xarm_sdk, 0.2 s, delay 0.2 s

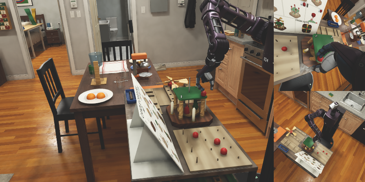R 415 6 199, -24 20 -95, 66 -68 -31, 33, tips 13 16 104, 20 62 105, 5 62 106, -8 34 55, -18 33 48. Base. Camera 792 913 617, -5 -91 -40, -100 8 -5
arm.set_servo_cartesian([414.6, 5.7, 199.5, -161.8, 1.6, 44.5])
arm.set_gripper_position(351)
arm.move_thumb(12.6, 16.3, 104.4)
arm.move_index(19.6, 62.2, 105.1)
arm.move_middle(5.2, 62.2, 105.7)
arm.move_ring(-8.4, 34.3, 55.2)
arm.move_little(-17.8, 32.9, 48.5)
base.move(0.0, 0.0, 0.0)

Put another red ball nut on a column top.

arm.set_servo_cartesian([415.8, 62.9, 194.7, -159.4, 0.0, 97.8])
arm.set_gripper_position(350)
arm.move_thumb(12.8, 15.7, 104.7)
arm.move_index(19.6, 62.3, 105.0)
arm.move_middle(5.3, 62.2, 105.7)
arm.move_ring(-8.4, 34.5, 55.3)
arm.move_little(-17.8, 32.9, 50.5)
base.move(0.0, 0.1, 0.0)
